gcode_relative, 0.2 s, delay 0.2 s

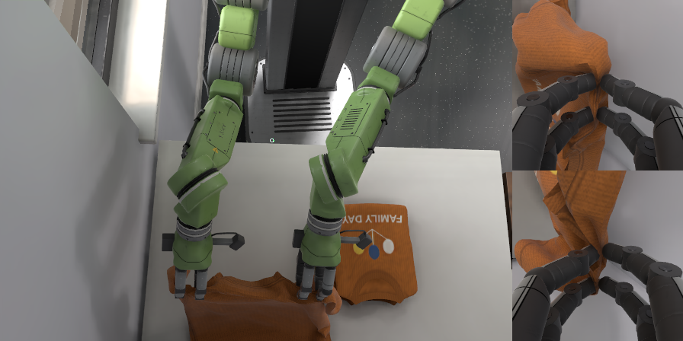R 695 -343 297, 62 -17 -77, 78 9 61, 0, tips 18 -4 148, 18 12 148, -18 8 148, -18 -7 148. L 713 -113 298, 72 -13 -68, 69 -1 73, 0, tips 18 9 146, 18 -7 146, -18 -8 147, -18 7 147. Base. Camera 705 -216 1203, -25 1 -97, 5 100 0

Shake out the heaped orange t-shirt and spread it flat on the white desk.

T1 G91 G1 X-28.2 Y-2.7 Z-19.2 A0.4 B2.5 C0.6 S0.0
T2 G91 G1 X-27.7 Y-2.0 Z-19.6 A0.5 B3.1 C-0.1 S0.0
